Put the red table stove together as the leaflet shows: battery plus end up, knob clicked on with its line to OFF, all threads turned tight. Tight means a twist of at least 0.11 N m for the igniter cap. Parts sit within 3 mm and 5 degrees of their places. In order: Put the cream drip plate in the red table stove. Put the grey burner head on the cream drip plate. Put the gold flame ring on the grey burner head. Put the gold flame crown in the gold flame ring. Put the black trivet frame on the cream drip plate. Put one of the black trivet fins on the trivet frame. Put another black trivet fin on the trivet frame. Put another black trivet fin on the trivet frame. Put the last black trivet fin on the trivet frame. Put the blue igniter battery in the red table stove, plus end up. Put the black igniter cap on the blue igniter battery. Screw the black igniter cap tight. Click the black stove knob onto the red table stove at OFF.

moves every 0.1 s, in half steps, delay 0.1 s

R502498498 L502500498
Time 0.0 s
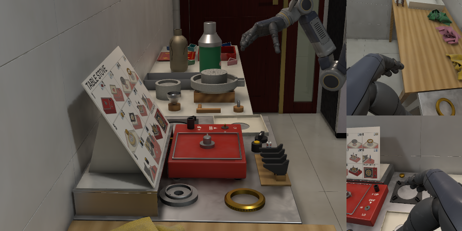C520 R571582645474572436404484521096t515488623i521606624m504606625r487607622l472604602e649618675 L607565498431572511495480598096t515512623i521394624m504394625r487393622l472396602e633572577

Le496518484
L504498498e490544458
Le488558438
Le492558432
Le496552432
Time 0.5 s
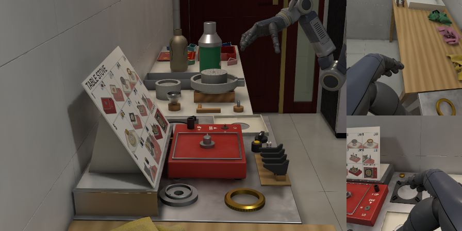C520 R571582645474572436404484521096t515488623i521606624m504606625r487607622l472604602e648618675 L607565498431572511495480598096t515512623i521394624m504394625r487393622l472396602e631583566

Le500546434
Le500530454
hold
L502500500
hold
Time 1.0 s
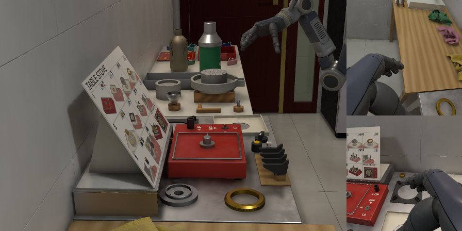C520 R571582645474572436404484521096t515488623i521606624m504606625r487607622l472604602e648618675 L607565498431572511495480598096t515512623i521394624m504394625r487393622l472396602e631589556

hold
hold
B506503495
B516508485
B528514474
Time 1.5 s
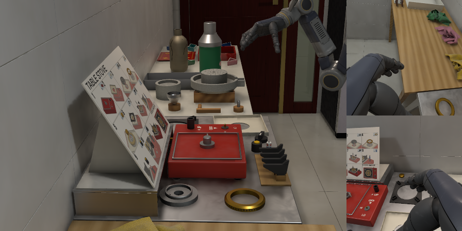C520 R571582646473572436404484522096t515488623i521606624m504606625r487607622l472604602e648618675 L605564498431572512496480598096t515512623i521394624m504394625r487393622l472396602e630589556

B538519465
B547524458
B552526453
B556527449
B557527448
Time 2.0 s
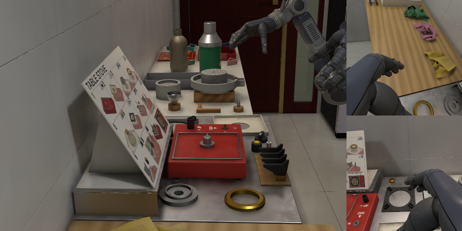C520 R558582647463572442409484538096t515488623i521606624m504606625r487607622l472604602e639618663 L566565495435572524513480597096t515512623i521394624m504394625r487393622l472396602e601589549

B555526450
B550524454
R506498500 B544521460
B535518467
B525513476
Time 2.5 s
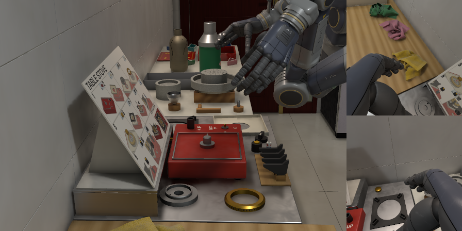C520 R546582651454572448416484553096t515488623i521606624m504606625r487607622l472604602e629619654 L529565500440572534529480594096t515512623i521394624m504394625r487393622l472396602e572589547

B514507487
hold
hold
hold
hold
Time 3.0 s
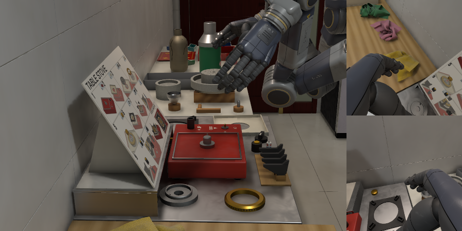C520 R546582652452572449418484555096t515488623i521606624m504606625r487607622l472604602e628619652 L526565502440572535531480593096t515512623i521394624m504394625r487393622l472396602e568589548

hold
hold
hold
hold
R504498499 E501500
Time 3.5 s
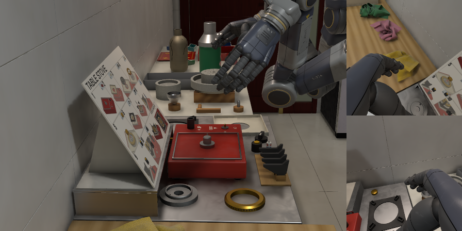C520 R545582652453572449418484554096t515488623i521606624m504606625r487607622l472604602e628618653 L525565502440572535531480593096t515512623i521394624m504394625r487393622l472396602e568589548

E515502
E539506
E560510
L501500497 E563510
E545507
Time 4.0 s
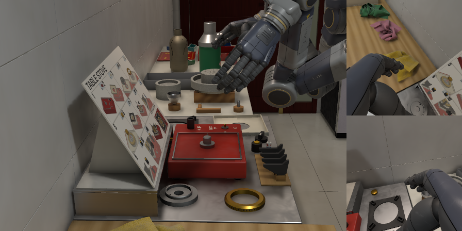C520 R545582652452572449418484555096t515488623i521606624m504606625r487607622l472604602e628619652 L525565502440572535531480593096t515512623i521394624m504394625r487393622l472396602e568589548

hold
hold
hold
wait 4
Rt500497499i500504498m500502499
Rt499489495i500513494m500508496r500505498l500502499
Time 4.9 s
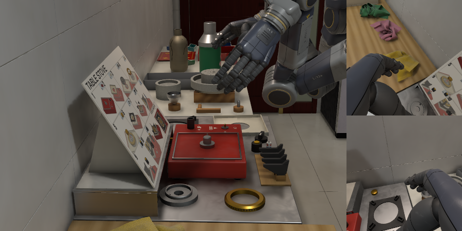C520 R545582652452572449418484555096t515488623i521606624m504606625r487607622l472604602e628619652 L525565502440572535531480593096t515512623i521394624m504394625r487393622l472396602e568589548

Rt499482490i500518490m500517490r500510494l499507495
Rt502480485i500521484m500518487r500518488l499514489
Rt502486488m500512490r500518486l498515486
Rt500493493i500508491m500509492l499511489
Rt499498497i500503496r500507494
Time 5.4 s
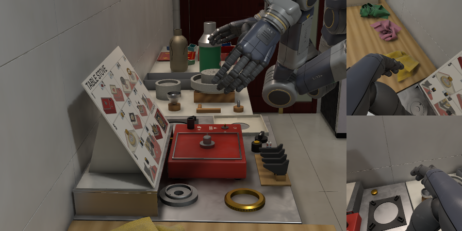C520 R545582652452572449418484555096t516464607i521629608m504627611r487628607l471619591e628619652 L525565502440572535531480593096t515512623i521394624m504394625r487393622l472396602e568589548

Rt499499499l499504496
R502502496502500500500t500503503i500495504m500495504r500496504l501499501 L502502498498500500500
R505516492512500499500t500504504 L494522494490504501500e523520514
R507534485526500500500t500504504i500496504m500495504r500495504 L487544491480510502500e548536526
R510550479540498499500t500504504i500495504m500495504r500495504l500499501 L483556487472512500500e562554519
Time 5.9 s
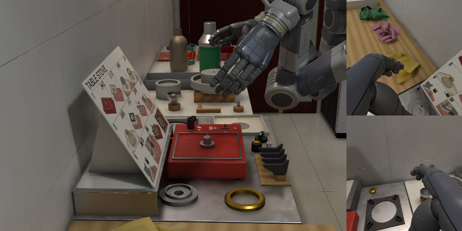C520 R545587651453577456418479553096t515467610i521625611m504625613r487626609l472618591e629621648 L523570501441574532534487593096t515512623i521394624m504394625r487393622l472396602e573593550

R512560473550496498500t500504503 L481560485468512501500e564572493
R514572469556494496500t500504502 L481562485468514501500e562580473
R513584465557492491500t500501500i500498501m500499500 L481562485470514500500
R515592463551488484500i500499501 L481562487470514498500e564576447
R515598465542484479500t500502501i500498501m500499500 L481562489468516499500
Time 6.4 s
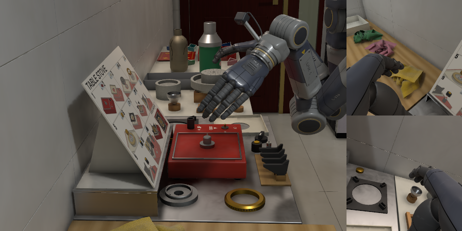C520 R549608645460592495413464533096t515471613i521621614m504621615r487622612l471618591e635629613 L517587497445582516546514587096t515512623i521394624m504394625r487393622l472396602e590613543

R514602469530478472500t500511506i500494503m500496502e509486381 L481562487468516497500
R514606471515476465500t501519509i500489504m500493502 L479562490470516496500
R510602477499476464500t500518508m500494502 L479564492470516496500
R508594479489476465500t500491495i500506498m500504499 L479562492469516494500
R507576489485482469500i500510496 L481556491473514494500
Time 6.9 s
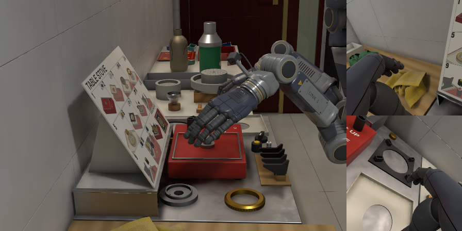C520 R552634638486599500402486511096t515489622i521610618m504615617r487622612l471618591e637627597 L512603494449586501559534573096t515512623i521394624m504394625r487393622l472396602e605624531

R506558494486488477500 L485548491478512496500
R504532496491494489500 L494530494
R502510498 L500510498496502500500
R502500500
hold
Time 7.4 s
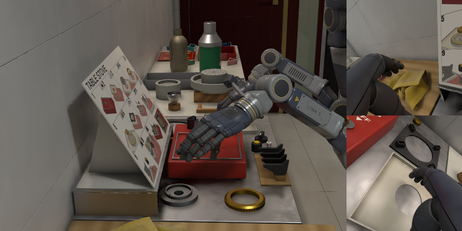C520 R553644636501600492400501503096t514473614i521621614m504621616r487622612l471618591e636629605 L509612492451587493565542564096t515512623i521394624m504394625r487393622l472396602e612627524

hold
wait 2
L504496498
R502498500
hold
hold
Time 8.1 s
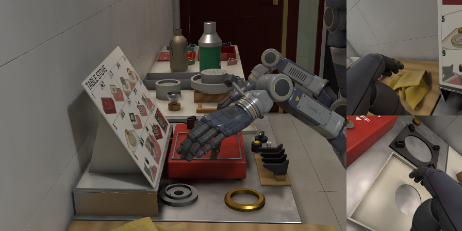C520 R553644636500600492400501503096t514473614i521621614m504621616r487622612l471618591e636629605 L509611492451587493565542564096t515512623i521394624m504394625r487393622l472396602e612627524

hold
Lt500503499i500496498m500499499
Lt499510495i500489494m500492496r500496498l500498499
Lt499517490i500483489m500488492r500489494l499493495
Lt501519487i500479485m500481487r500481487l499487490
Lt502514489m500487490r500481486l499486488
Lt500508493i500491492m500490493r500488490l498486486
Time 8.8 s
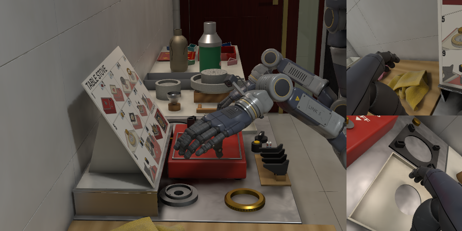C520 R553644636500600492400501503096t514473614i521621614m504621616r487622612l471618591e636629605 L509611492451587493565542564096t515533610i521374611m504375613r487375610l471384593e612627524

Lt501504496m500494495r500494494
Lt498501498r500498498
R500498500 Lt500500499l499497496
R485488509
R467482517
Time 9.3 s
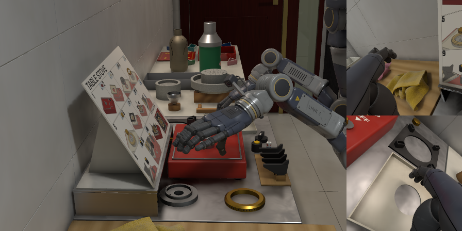C520 R553644637500600492400501504096t514473614i521621614m504621616r487622612l471618591e636629605 L509611492451587493565542564096t515536606i521370607m504370608r487369605l470377585e612627524

R462494521
R463512519
R477514512
hold
hold
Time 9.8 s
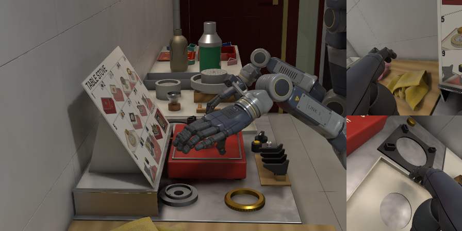C520 R544644641501600492400501503096t514473614i521621614m504621616r487622612l471618591e634629622 L509611492451587493565542564096t515536606i521370607m504370608r487369605l470376585e612627524

L502498500
hold
hold
R500512498
R500526498
R502528498
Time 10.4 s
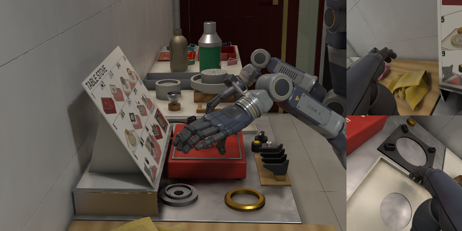C520 R544645641500600492400501503096t514473614i521621614m504621616r487622612l471618591e634629621 L509611492451587493565542564096t515536606i521370607m504370608r487369605l470376585e612627524

R502524500
R502514500
hold
hold
hold
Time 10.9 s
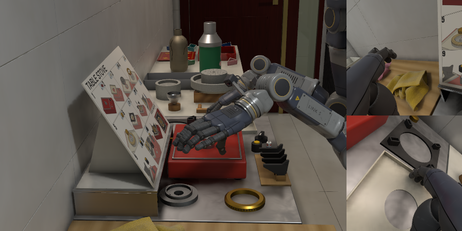C520 R544650641500600492400500503096t514473614i521621614m504622615r487622612l471618591e635629617 L509611492451587493565542564096t515536606i521370607m504370608r487369605l470376585e612627524

R502506500t501492493i500509492m500509492r500508493l498506493
R502510500m500511490
R502510500i500507494m500511490r500507493l498506493
R502508500t500494494i500503498m500508494
R502508500t500492493m500508496r500504497
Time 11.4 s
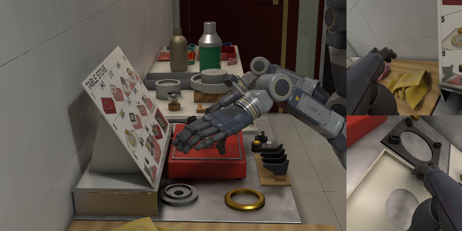C520 R544652641500600492400500504096t515470611i521628608m504627608r488628606l469625584e635629616 L509611492451587493565542564096t515536606i521370607m504370608r487369605l470376585e612627524

R502508498t500490492i500503498m499509496
Rt500489491r500504498
Rt501488490m499510496r499505497
Rt501486489i500504498
R500506500t501485488m499511496
R500504500t501484487i500504497r499506496
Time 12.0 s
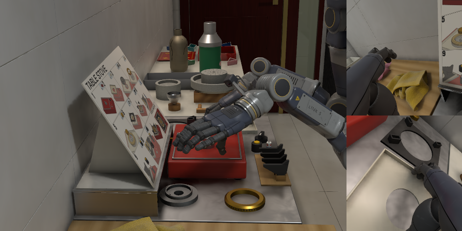C520 R544652641500600492400500504096t514470610i521628608m505627608r488629606l469625583e635629615 L509611492451587493565542564096t515536606i521370607m504370608r487369605l470376585e612627524

Rt502483486m499512495
Rt502482485i500505496m498512495r499507496
Rt502481483m498513494
Rt503480482r499507495
Rt503478481i500505496m498514493
Rt503477480i500506496r499508494
R504506498t503477478
Rt504476477m498515492r499509493
Rt504475475i501507495m497516491
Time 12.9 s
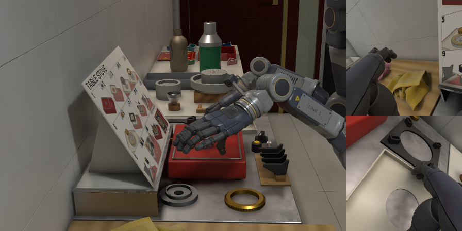C520 R544652641500600492400500504096t514470611i521628608m505627610r487629606l469625583e635629616 L509611492451587493565542564096t515536606i521370607m504370608r487369605l470376585e612627524

R502506500500500498500t504474474r499510492
Ri501507494m497517490
Ri501508494
Rt504474474m497518490r499511492
Rt505491494r499511491l495495506
Rt505493495l498490511
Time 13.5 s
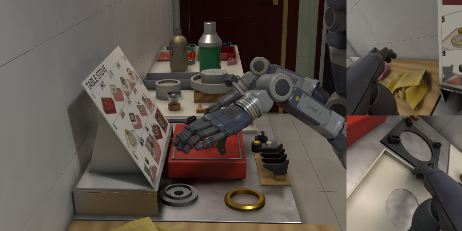C520 R544652641500600493400500504096t515470611i521628608m505628610r487629606l469625583e635629616 L509611492451587493565542564096t515536606i521370607m504370608r487369605l470376585e612627524

Rt504492494
Rt502488491i500504496m497514491r500507495
R500506498t501486490i500502498m497512492r500505497
Rt501485489l500499501
Rr500504497
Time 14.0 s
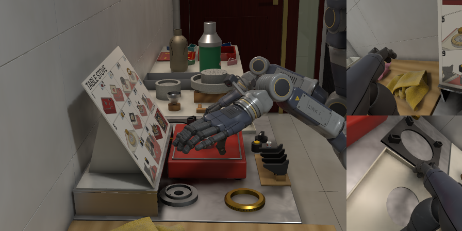C520 R544652641501600493400502504096t516474614i521632605m504632609r487633603l467615594e634629617 L509611492451587493565542564096t515536606i521370607m504370608r487369605l470376585e612627524

hold
hold
hold
R502488498 Lt500494506i500510508m500508507r500509507l502508508
R502468498 Lt500488510i500514511m500512510r500512510l502511511
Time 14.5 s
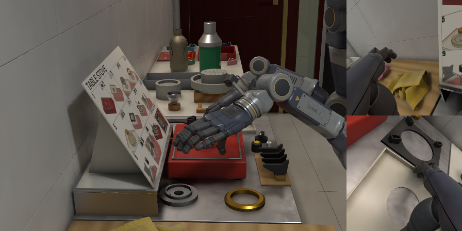C520 R544651641502600492400502503096t516475614i521632605m504632609r487633603l467615595e634629618 L509611492451587493565542564096t515535608i521372609m504371610r487371606l470378588e612627524

R500448494t502487492e497498538 Li500514510m500512510r500512509l502512511
R499440486e492494549 Lt500491506i500507505m500512508r500511508l500505504
R496438478t502487491e486492551 Lt500495503i500506504m500506504r500505503l500502501
R491440465500502500500m499511492e480490552 Lt500496502m500505502r500504503
R486442449t502486490e472488554 Lt500496502m500502501
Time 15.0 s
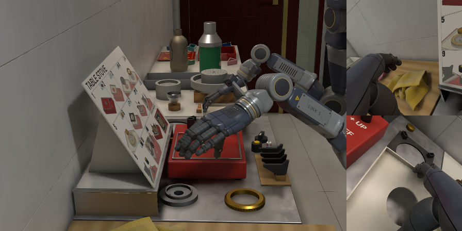C520 R543638637501600492400501504096t516475616i521632605m503632609r487633603l467615595e633628626 L509611492451587493565542564096t515522618i521386620m504386621r487386617l473393600e612627524

R483442435r500503498e462486555 Li500504501m500503501r500502501
R480446425e450482552 Lt500489503i500510503m500506502
R479454417500502500500e439480545 Lt500502499i500499499m500500501
R477462414e432478533 Lt500502500i500496499m500498500
R475470412500502500500e426476522 Lt500504499
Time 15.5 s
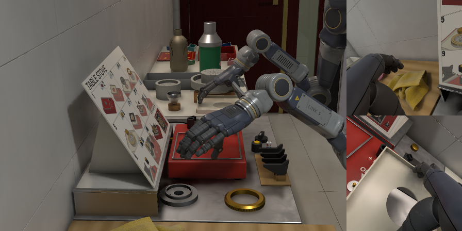C520 R537624616501600493400501505096t516475616i521632605m503632608r487633603l467615595e617623641 L509611492451587493565542564096t515518620i521390621m504389623r487388618l473394601e612627524

R475476410e423474510
R477480408498502500500e422474498
R477484408e425474486
R475490408500502502500e428474478
R475496408500502502500e433474469
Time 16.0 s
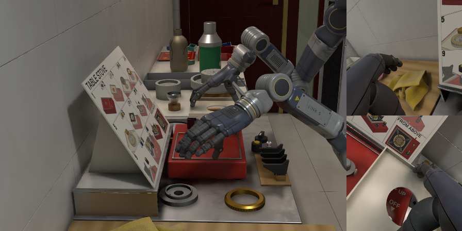C520 R530619593501600492400502507096t516475616i521632605m503632608r487633603l467615595e600617641 L509611492451587493565542564096t515518620i521388621m504388623r487388618l473394601e612627524

R477504408e439476461
R477512408498502500500e448480456
R477518412e456482453
R480530421e470488456
R483542433500502500500e483494463
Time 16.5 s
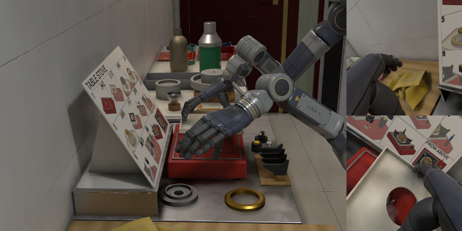C520 R523624567502600492400502509096t516475616i521632605m503632608r487633603l467615595e583610628 L509611492451587493565542564096t515518620i521388621m504388623r487388618l473393601e612627524

R489544457
R496540478
R502524494
hold
hold
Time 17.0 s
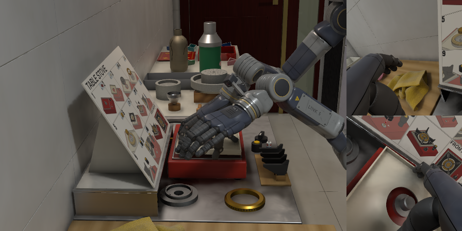C520 R521633560502600492400502510096t516475616i521632605m503632608r487633603l467615595e584611625 L509611492451587493565542564096t515518620i521388621m504388623r487388618l473393601e612627524

hold
hold
R498496504504500500500
R494496506508500497500
R494498504
R498504502504500500500
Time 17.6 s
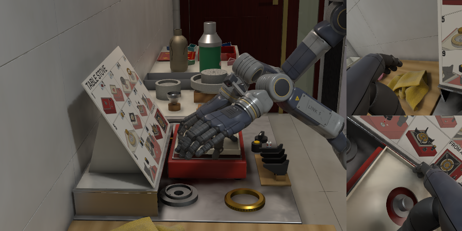C520 R520633561502600495401503510096t516475616i521632605m503632608r487633603l467615595e582610624 L509611492451587493565542564096t515518620i521388621m504388623r487388618l473393600e612627524

R502506500
R504506500
R502506500
R502506502
R502506502
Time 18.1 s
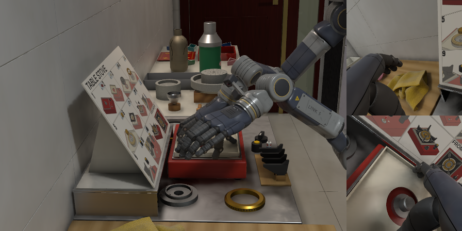C520 R520635561503600497401503510096t516475616i521632605m503632608r487633603l467615595e582610624 L509611492451587493565542564096t515518620i521388621m504388623r487388618l473393600e612627524

R502506500
R502504500
hold
hold
R500496502t501489493m499510494
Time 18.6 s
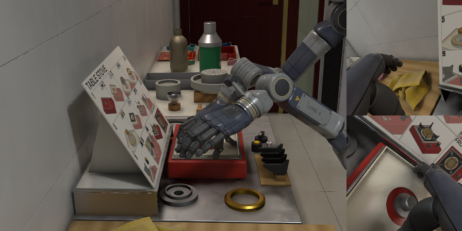C520 R520636561503600496401504510096t516475615i521632605m503632608r487633603l467615595e583611624 L509611492451587493565542564096t515518620i521388621m504388623r487388618l473393600e612627524

R500492502t501495497i500501499m500504497r500501499
R498490500t500499500i500499500m500500499r500499500
R498488500t500495497i500492506m501492505r500493506l504505495
R500488500t499496497 Ll499497498
Ri500495505
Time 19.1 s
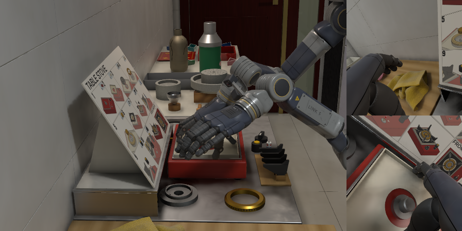C520 R519634561503600497401503510096t516473615i521630606m504630609r487631604l468616594e582610624 L509611492451587493565542564096t515518620i521388621m504388623r487388618l473392600e612627524

Ri500497503m500497502r500496503
Rt500508504i500497502m500497501 Ll500500499
Rt501523510i499489505m500493503
Rt500501500i500499501m500500501
R502496502t500491496m500502500 Ll499497498
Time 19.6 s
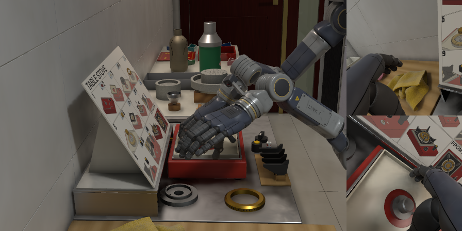C520 R519634561503600497401503510096t515479617i521621613m504621614r487624610l471620590e582610624 L509611492451587493565542564096t515518620i521388621m504388623r487388618l472392600e612627524

R502480504t500486493
R503464510500502502500 Ll499497498
R507458534501510508500 Ll500500499
R511460561501520516500e515508531 Ll500501500
R513466581502524520500e529516540
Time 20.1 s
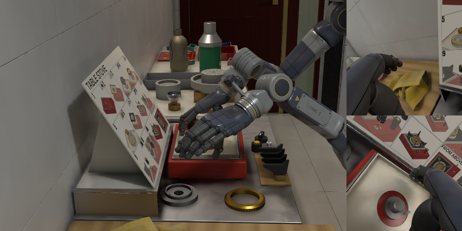C520 R520627566498600497401499515096t516470613i521622613m504623614r487624610l471620590e583610627 L509611492451587493565542564096t515518620i521388621m504388623r487388618l472391598e612627524

R513472591502526520500e541522541
R514476595502526520500e551524538
R513480593502526522500e557526534 L502500502
R513482593500526522500e565528529 L501508508502496498500
R513484593498526522500e570530522 L499518518504492494500
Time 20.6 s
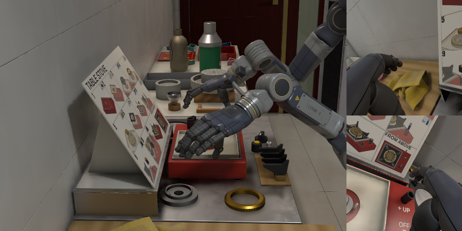C520 R522620591478597501410479538096t516470613i521622613m504623614r487624610l471620590e598617637 L509612492451587493564541564096t515518620i521388621m504388623r487388618l472391598e612627524

R514484595498526522500e575528514 L500522526507490489500
R514486595498524522500e581528504 L505524532509488487500
R513486591496524522500e582528491 L505526532507486485500
R513486585494522521500e577524480 L505526532507486485500
R512488571495516516500e562516477 L502526530507486485500
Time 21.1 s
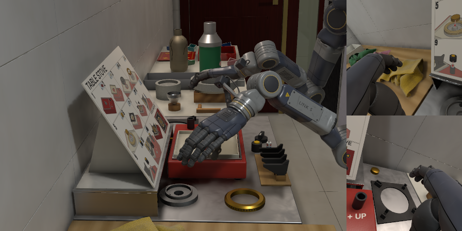C520 R525616617458591504427464558096t516470613i521622613m504623614r487624610l471620590e619625637 L510619500462592494561530574096t515518620i521388621m504388623r487388618l472391598e609625529

R508490552497512510500e540510479 L498528530507488485500
R504494528498506506500e517506489 L496530530507486485500
Re504502498 L494530529507486485500
L490530527505486486500
L486530523505486486500
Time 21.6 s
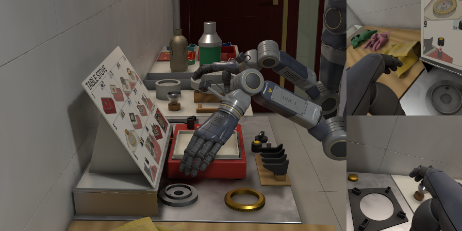C520 R526614626453588505434461564096t516470613i521622613m504623614r487624610l471620590e625627634 L509627508475597496554517583096t515518620i521388621m504388623r487388618l472391598e603622537

L483530519505486488500
L479530518505486488500
L475530514505484486500
L473530512505484486500
L473528508503486486500
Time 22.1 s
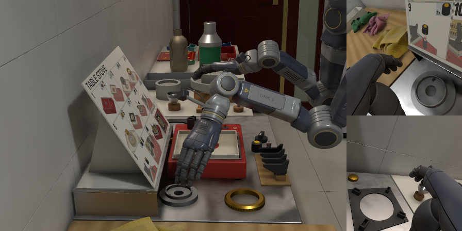C520 R526614626452588505434460564096t516470613i521622613m504623614r487624610l471620590e625627634 L504635513488599497544508589096t515518620i521388621m504388623r487388618l472391598e596616542

L472524506503488488500
L474518504501490490500
L480514502502492494500
L490508501
hold
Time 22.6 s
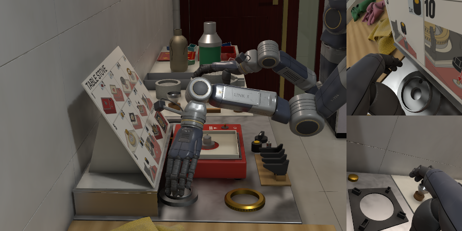C520 R525614626453588505434460564096t516470613i521622613m504623614r487624610l471620590e625627634 L497641515499600499534502594096t515518620i521388621m504388623r487388618l472391598e584609544

L502498500500500500500
hold
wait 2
Rt500502502i499498502m500493502r500498501
Rt500507505i497493506m499463502r500480506l501492507
Rt501512508i495487509m500433484r500436496l503462517
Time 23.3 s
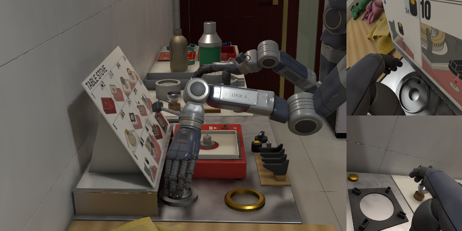C520 R526614626453588505434460564096t515471614i521622614m504618616r487622611l471619590e625627634 L497641515499600499534502594096t515518620i521388621m504388623r487388618l472391598e584608544

Rt502514508i495486508m502435465r502424471l506429500
Rt500511506i497489505m503461461r503444454l507431467
Rt499507503r502479461l506461455
Rr501496481l502491472
Rt499501500m500499496
